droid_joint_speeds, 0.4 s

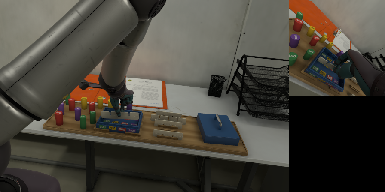R joints 57 50 42 106 -132 18 95, 579 -194 77, 11 -11 -99, 99 -12 12, 0, tips 15 41 123, 23 53 125, 5 52 125, -10 43 56, -22 41 51. Torso joints 626. Base. Camera -205 -222 538, 90 -7 -44, -4 -100 8

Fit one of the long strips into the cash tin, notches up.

[0.14, 0.12, 0.09, -0.03, -0.09, -0.09, 0.04, 0.99, 0.000, 0.000, 0.000, 0.000, 0.000, 0.000, 0.000, 0.000, 0.000, 0.000, 0.000, 0.000, 0.000, 0.000, 0.000, 0.000, 0.000, 0.000, 0.000]
